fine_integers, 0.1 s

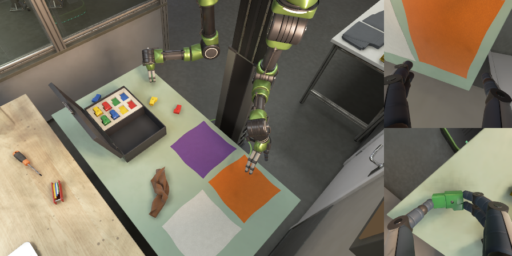R 262 -444 893, 0 0 -100, 54 84 0, 52, tips 0 -35 145, 12 35 147, -12 35 146. L 281 427 980, 33 34 -88, -94 6 -33, 126, tips 0 75 145, 12 -74 147, -12 -74 147. Base. Camera 898 581 2084, -39 -39 -83, -74 67 3
26200,-44417,89293,-8897,-30105,-2,5205,0,-3457,14495,1152,3462,14659,-1152,3454,14636,28110,42670,98016,-18682,18677,108,12610,0,7518,14543,1152,-7409,14653,-1151,-7409,14653,0,0,0

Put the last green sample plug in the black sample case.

28516,-43969,93657,-7308,-30524,0,3762,0,-2354,14268,1152,2553,14489,-1151,2550,14466,28107,42678,98010,-18681,18680,116,12610,0,7519,14543,1151,-7410,14652,-1152,-7410,14652,-7,21,1
